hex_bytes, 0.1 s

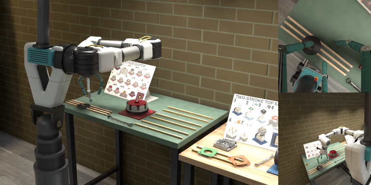R -270 748 2139, 4 96 28, 87 10 -48, 72, tips 0 -43 200, 37 21 199, -37 21 199. Camera 827, 0 32 95, 100 1 0

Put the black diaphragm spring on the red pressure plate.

7D87858587B37357C895D800800800800800800800800800
